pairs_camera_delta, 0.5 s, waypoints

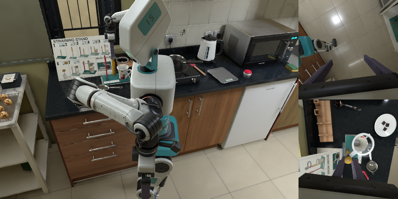R -275 -343 1631, -3 79 62, 19 61 -77, 27. L -11 276 746, -3 79 62, -2 62 -79, 128. Base. Camera 1850, 3 -79 -62

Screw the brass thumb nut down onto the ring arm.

R: position x=+0 y=-1 z=+1 rotation rx=+0.0 ry=-0.1 rz=-0.1 grip=+13 | L: position x=+0 y=+0 z=+0 | base forward=+0 left=+0 turn_left=+0.0
